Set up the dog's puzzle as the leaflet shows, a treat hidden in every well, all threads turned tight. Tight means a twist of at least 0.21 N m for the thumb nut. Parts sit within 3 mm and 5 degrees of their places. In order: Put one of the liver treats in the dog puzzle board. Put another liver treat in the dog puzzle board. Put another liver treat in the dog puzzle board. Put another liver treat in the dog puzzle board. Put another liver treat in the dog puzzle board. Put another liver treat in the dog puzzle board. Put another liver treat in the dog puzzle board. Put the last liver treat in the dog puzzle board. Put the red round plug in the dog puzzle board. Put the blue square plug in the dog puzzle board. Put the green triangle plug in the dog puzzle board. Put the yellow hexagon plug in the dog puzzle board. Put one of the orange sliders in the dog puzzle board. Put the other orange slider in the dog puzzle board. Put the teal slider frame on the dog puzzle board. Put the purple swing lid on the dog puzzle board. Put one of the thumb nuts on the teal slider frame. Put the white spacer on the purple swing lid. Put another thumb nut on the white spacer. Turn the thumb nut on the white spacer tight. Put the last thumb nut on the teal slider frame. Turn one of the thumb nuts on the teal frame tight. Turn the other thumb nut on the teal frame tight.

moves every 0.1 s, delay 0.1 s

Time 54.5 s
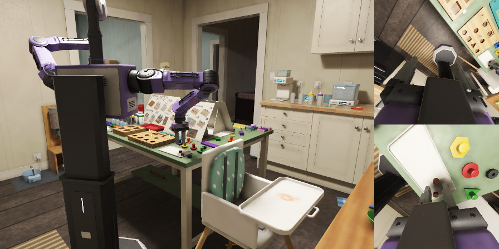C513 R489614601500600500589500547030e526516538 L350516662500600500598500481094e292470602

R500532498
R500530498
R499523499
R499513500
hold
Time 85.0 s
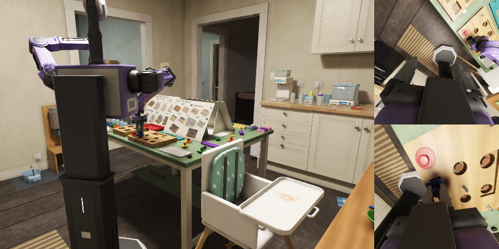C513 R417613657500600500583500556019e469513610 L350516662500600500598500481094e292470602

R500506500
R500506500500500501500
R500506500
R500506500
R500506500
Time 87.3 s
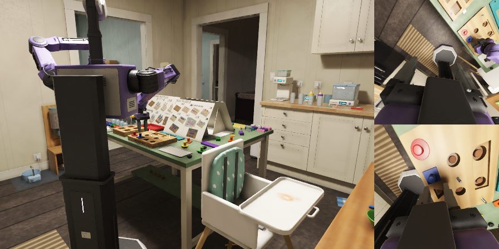C513 R424607654500600501583500556035e478507607 L350516662500600500598500481094e292470602

R572501459e558488462
R572502458e557492456
R572502458e554494451
R572502458e552499445
R572502458499500499500e549501439
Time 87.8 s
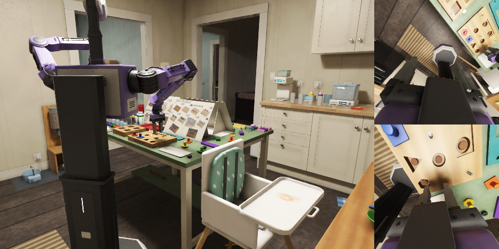C513 R453607638499600501583500556035e503502590 L350516662500600500598500481094e292470602

R573503458e545507434
R573503458e540511428
R573503458e535517421
R573503458e528525416
R572503458
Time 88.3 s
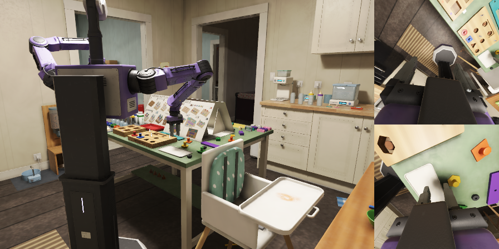C513 R483607621500600501583500556035e521505562 L350516662500600500598500481094e292470602

R572503458
R570504459
R563505462
R554507467
R540509475
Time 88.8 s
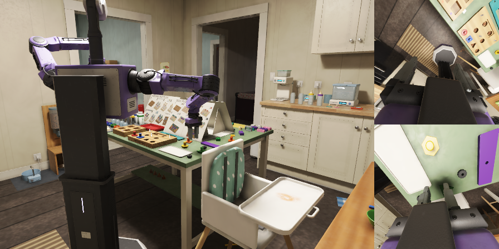C513 R511608605499600501583500556035e525523527 L350516662500600500598500481094e292470602

R527510483
R515508491
hold
hold
hold
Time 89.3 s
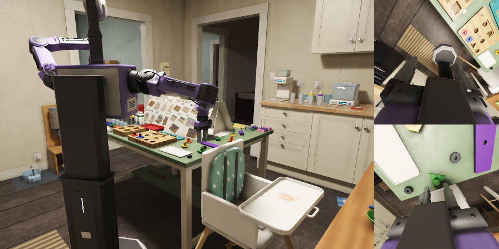C513 R522611598500600500583500556035e521530518 L350516662500600500598500481094e292470602

hold
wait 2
R499507501
R498515502
R498526502
R499532502
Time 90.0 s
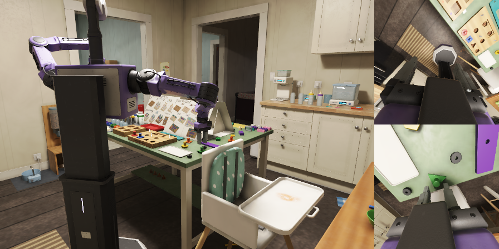C513 R522614598500600500583500556035e522529519 L350516662500600500598500481094e292470602

R500530501
R500522500
R500513500
hold
hold
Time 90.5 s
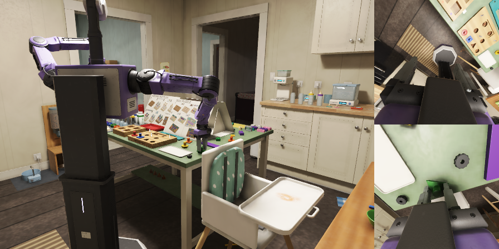C513 R522624599500600500583500556035e525523528 L350516662500600500598500481094e292470602

hold
hold
R500500500500500500465
hold
hold
hold
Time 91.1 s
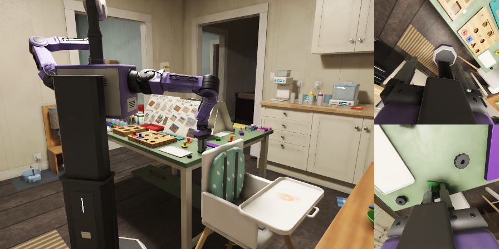C513 R522624599500600500583500556019e525522529 L350516662500600500598500481094e292470602

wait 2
R499491500
R498480501
R494462503
R488448505
R471449513
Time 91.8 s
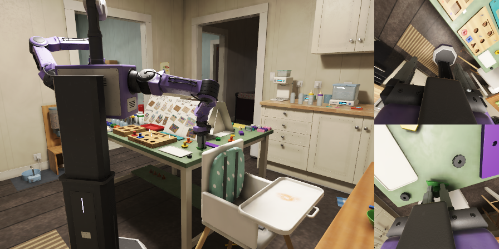C513 R521617599500600500583500556019e524526524 L350516662500600500598500481094e292470602

R454459523
R438476531
R431488535
R427496536
R425499536e487449592
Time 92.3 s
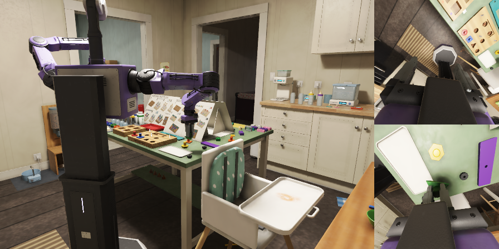C513 R500603610501600500583499556019e526517534 L350516662500600500598500481094e292470602

R423500535e477462589
R422501535e469474584
R421501536e462482579
R422501536e457489573
R422500537e452494567
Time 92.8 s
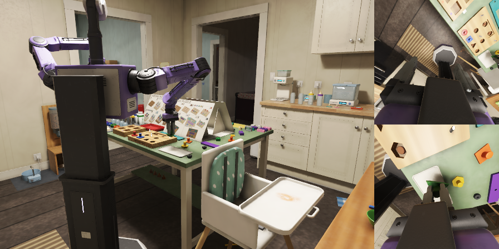C513 R470603625501600499583499556019e517501570 L350516662500600500598500481094e292470602

R422500536e448499561
R423501536e445503555
R425503535e444507548
R435511530e448514540
R449520524e456520531
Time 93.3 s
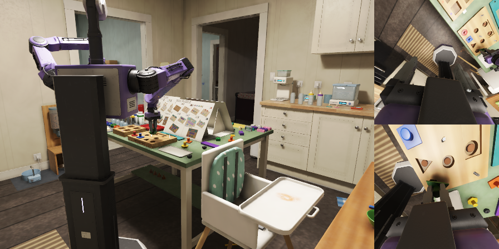C513 R440604639501600499583500556019e496500596 L350516662500600500598500481094e292470602

R468524515e471521520
R484522508
R494514503
hold
hold
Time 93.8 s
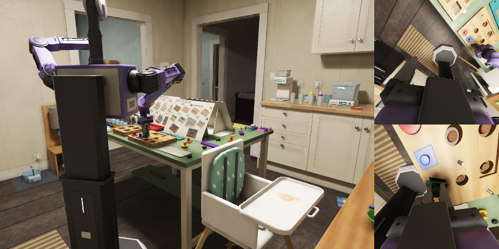C513 R429612645500600500583500556019e484507604 L350516662500600500598500481094e292470602

hold
hold
hold
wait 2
R500502500
R500505500500501500500
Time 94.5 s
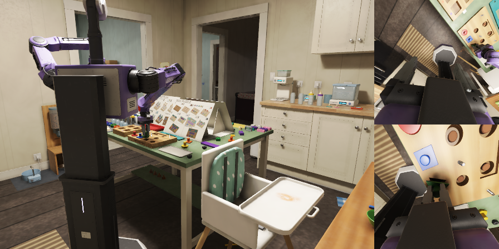C513 R429612644500600500583500556019e483507604 L350516662500600500598500481094e292470602

R501506500
R501507501
R501506501
R500506500
R500506500
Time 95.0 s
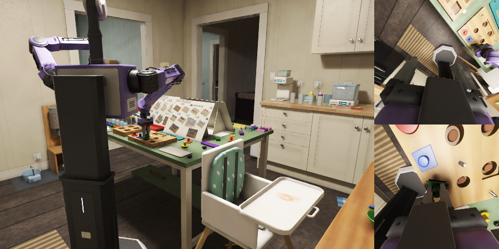C513 R429615645500600500583500555019e483509605 L350516662500600500598500481094e292470602

R500506500
R500506500
R500506500
hold
hold
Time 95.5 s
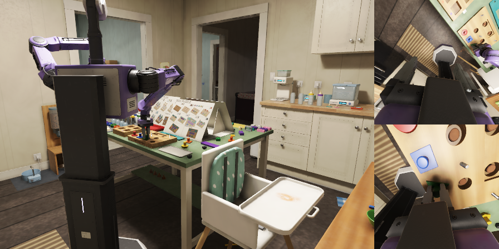C513 R429617645500600500583500555019e482510605 L350516662500600500598500481094e292470602

hold
hold
R500500500500500500516
hold
hold
hold
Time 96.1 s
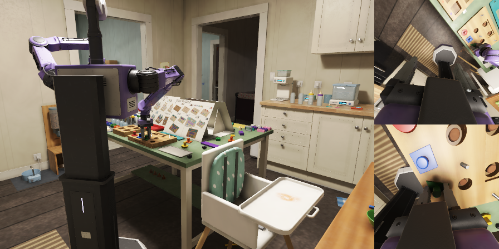C513 R429618645500600500583500555035e482510605 L350516662500600500598500481094e292470602

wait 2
R500492500
R501484499
R505473498e511484493
R513469496
R534474491
R555483485e545486470
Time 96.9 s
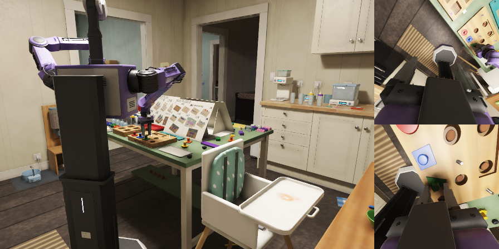C513 R431611644500600500583500555035e485506604 L350516662500600500598500481094e292470602

R572494480e554493461
R579500477e555498455
R581503477e552502451
R581504477e548504447
R581504476e544507443
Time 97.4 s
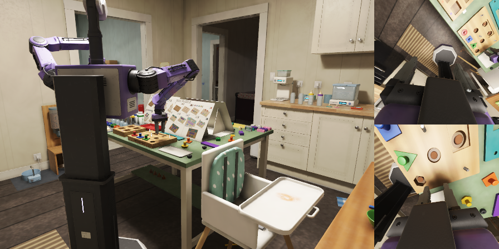C513 R458607637500600500583500555035e505502588 L350516662500600500598500481094e292470602

R580504477
R573505478
R563506482
R546509486
R530509492
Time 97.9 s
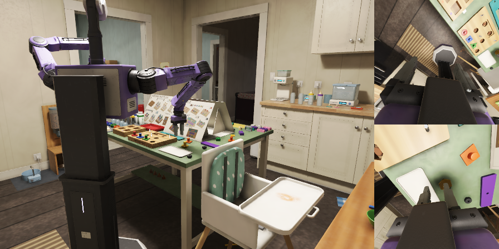C513 R488608628499600500583500555035e520505566 L350516662500600500598500481094e292470602

R515508495
hold
R502502499500500500500
R501500500
hold
